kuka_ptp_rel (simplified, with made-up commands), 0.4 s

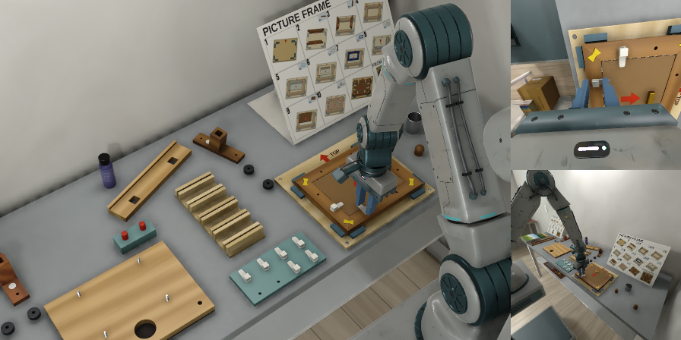R joints 13 36 -6 127 12 18 59, 435 -126 59, 0 0 -100, 100 2 0, 22. Torso joints 517. Base. Camera -223 643 1224, 55 -40 -73, -58 -81 0

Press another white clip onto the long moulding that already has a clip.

PTP_REL {A1 -13.96, A2 -3.03, A3 -1.30, A4 5.16, A5 3.06, A6 -1.86, A7 9.59}
